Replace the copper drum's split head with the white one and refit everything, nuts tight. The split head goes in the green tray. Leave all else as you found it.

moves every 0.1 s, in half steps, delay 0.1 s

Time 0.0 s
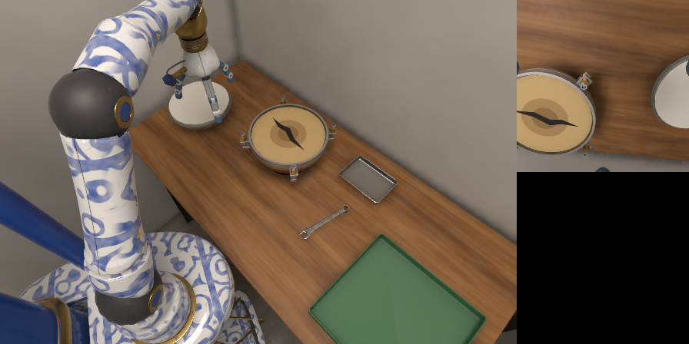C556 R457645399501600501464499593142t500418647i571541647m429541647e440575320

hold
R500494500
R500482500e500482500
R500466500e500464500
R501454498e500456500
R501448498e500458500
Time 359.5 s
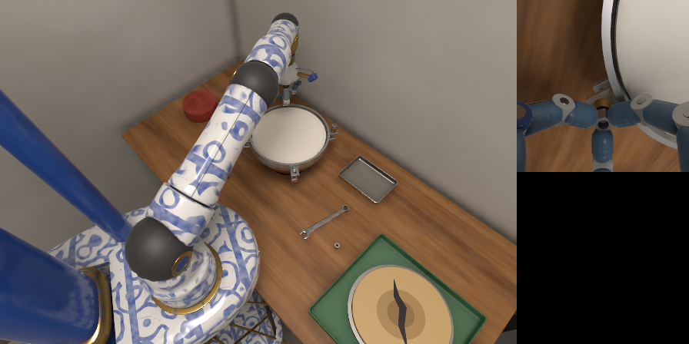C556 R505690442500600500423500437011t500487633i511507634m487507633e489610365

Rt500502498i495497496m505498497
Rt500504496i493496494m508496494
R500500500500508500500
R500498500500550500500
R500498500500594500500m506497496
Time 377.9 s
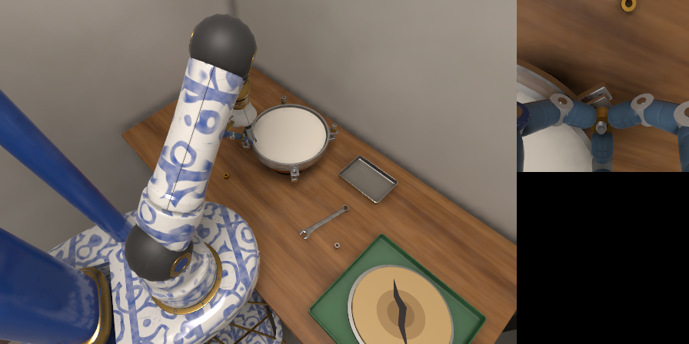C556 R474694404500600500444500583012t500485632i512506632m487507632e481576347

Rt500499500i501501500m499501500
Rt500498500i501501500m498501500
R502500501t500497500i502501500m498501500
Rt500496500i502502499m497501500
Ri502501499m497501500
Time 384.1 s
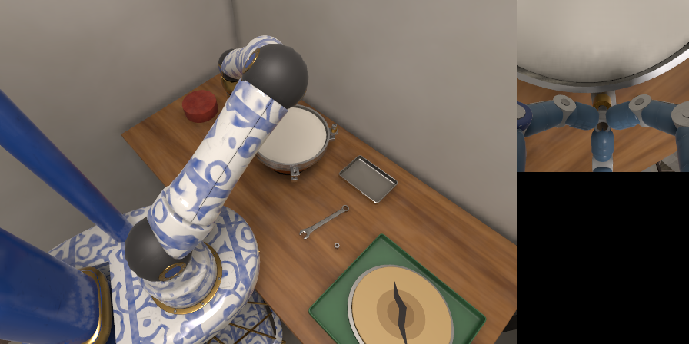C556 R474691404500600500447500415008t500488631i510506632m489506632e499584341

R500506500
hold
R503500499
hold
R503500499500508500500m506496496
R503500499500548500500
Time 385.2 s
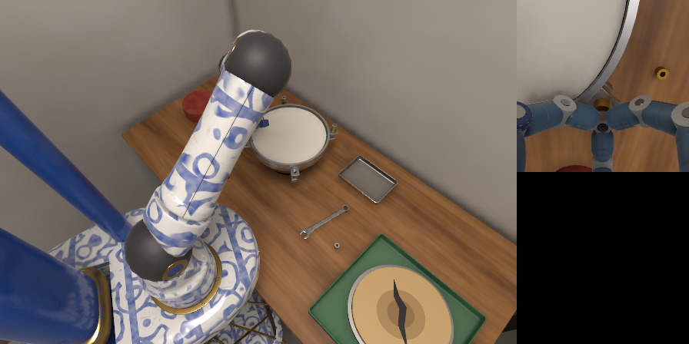C556 R474691404500600500403500477008t500488631i510506631m489506632e492579343

R501502498499612502500
R501502498497612501500
R501502498497612501500
R501502498497610501500
R501504498498610499500
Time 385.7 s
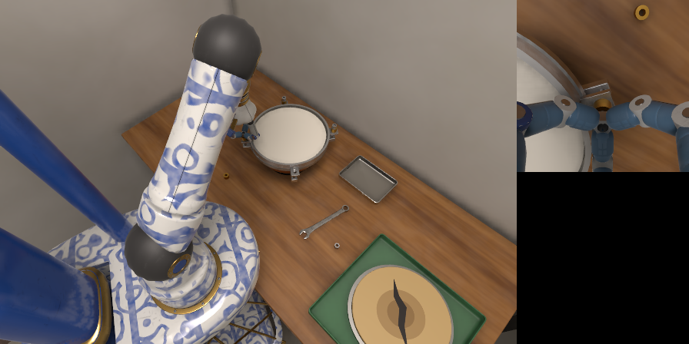C556 R474691404500600500434500575008t500488631i510506631m489506632e482574345

R499504497498612499500
R499504497498612499500
R499504497497612501500
R499504497500612500500
R499504497498610499500
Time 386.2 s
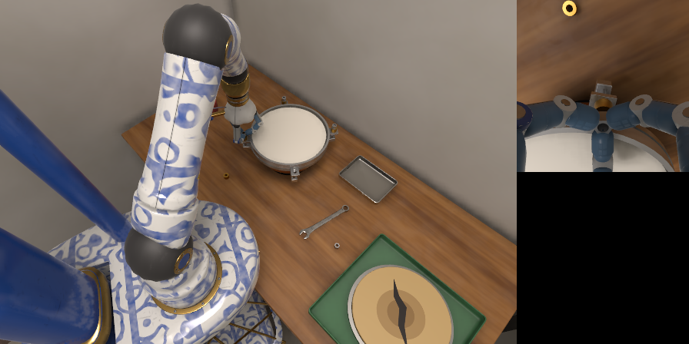C556 R474691404500600500535500594008t500488631i510506631m489506631e472572348

R499504497498612499500
R499506497498612499500
R499506495498612499500
R499506495498612499500
R498506496498612499500
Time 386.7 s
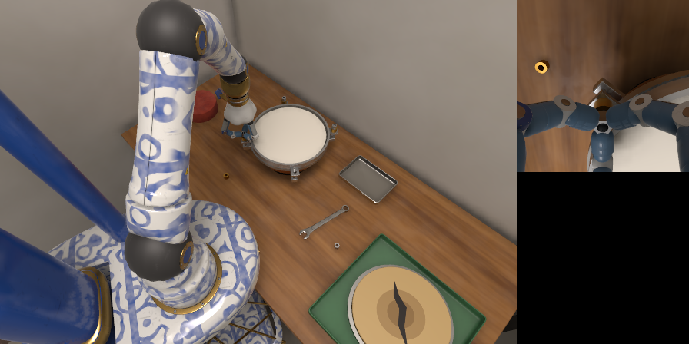C556 R474691404500600500599500515008t500488631i511506631m489506631e462571350

R498506496498606499500t500503499i495498498m504497498
R498506496500584500500t500501499i498499499m501499499
R498506496500554500500t500499500i500501500m499500500
R498506496497528501500t500499500i501501500m499501500
Rt500498500i501501500m498501500
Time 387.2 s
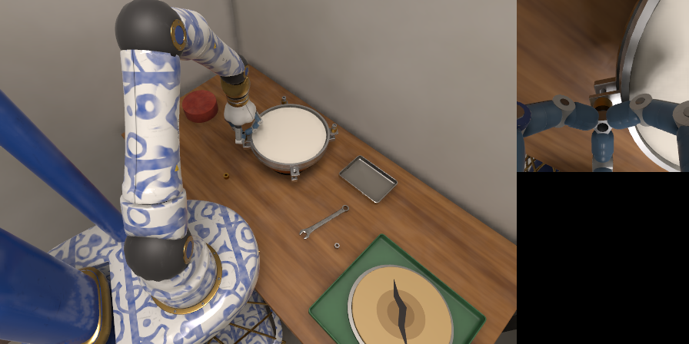C556 R474691404500600501576501435010t500487631i512506631m489506631e455571352

R499502497500500500500t500498500i501501500m498501500
Ri501501500
hold
R498500499500490500500
R500500500500450500500e522498494
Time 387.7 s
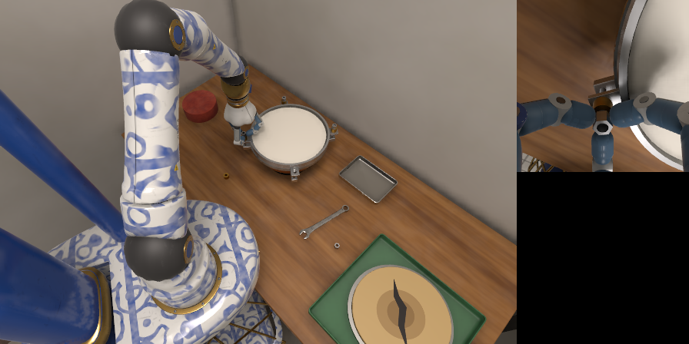C556 R474692404500600500573500432015t500484631i514507632m487507631e454571352

R500498500500406500500
R500498500502386501500
R500498500501384503500
R500498500501384503500
R500498500502382501500i499498499
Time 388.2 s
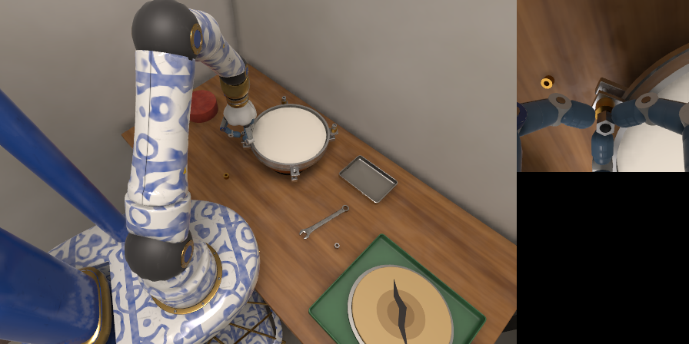C556 R474692404500600500600500507015t500484631i514508632m487507631e462571350

R500498500502384501500i499499499
R500500500502382501500
R502500501502382501500
R500498500500384500500
R500498500500384500500
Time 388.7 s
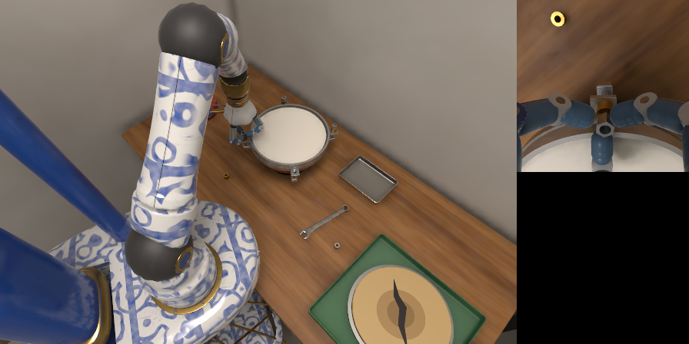C556 R474692404500600500536500593015t500484631i514507631m486507631e472572348

R500498500502384501500
R502498501502382501500
R500498500500382500500
R500498500500384500500
R500500500502384501500
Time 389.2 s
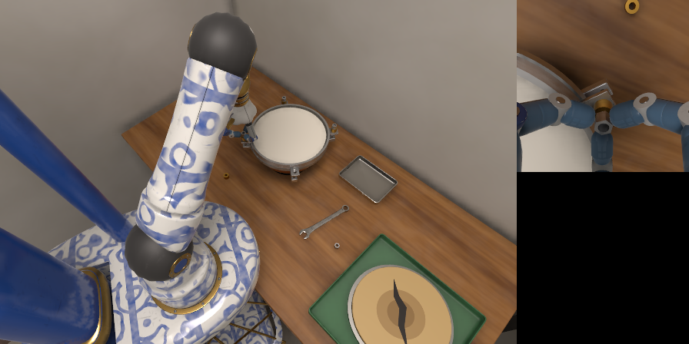C556 R474691404501600500424501565015t500484631i513507631m486507631e484575345

R500500500502384501500t500499501i501501501m499501501
R500498500502384501500
R500498500502382501500
R501498498502382501500t500499501i501501501
R500498500503382499500
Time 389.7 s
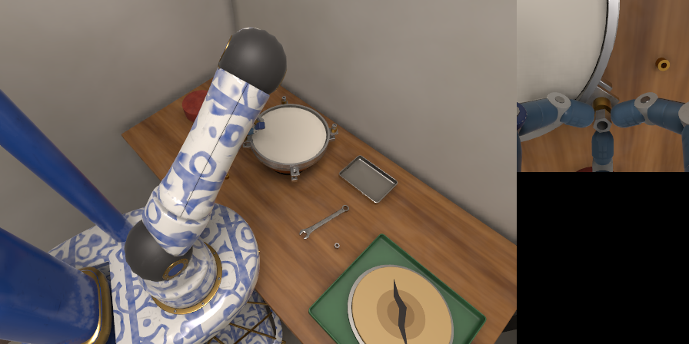C556 R474691404500600500409500460017t500483632i514508632m486508632e495581342

R500500500503386499500t500502501i498499501m502499501e537530492
R501500498501402498500t500505500i496498500m504498500
R503498499500420500500t500505500
R500500500500454500500t500505500i495497500
R500500500t500499499m500500499
